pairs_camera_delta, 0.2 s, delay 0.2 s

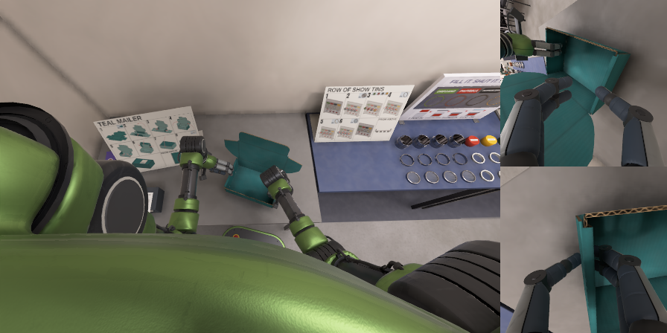R 126 142 986, -11 34 93, -93 -36 2, 3, tips 0 -9 141, 12 11 145, -12 10 145. L -105 25 913, 66 39 64, -73 14 67, 34, tips 0 26 145, 12 -25 147, -12 -25 147. Base. Camera 1002, 0 -38 -92

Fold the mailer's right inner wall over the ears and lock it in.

R: position x=+0 y=+6 z=+13 rotation rx=-3.6 ry=+8.9 rz=-3.7 grip=-3 thumb thumb_x=+0 thumb_y=+23 thumb_z=-13 index index_x=+0 index_y=-20 index_z=-10 middle middle_x=+0 middle_y=-20 middle_z=-10 | L: position x=+0 y=+0 z=+0 grip=-1 thumb thumb_x=+0 thumb_y=+0 thumb_z=+0 index index_x=+0 index_y=+0 index_z=+0 middle middle_x=+0 middle_y=+0 middle_z=+0 | base forward=+0 left=+0 turn_left=+0.0
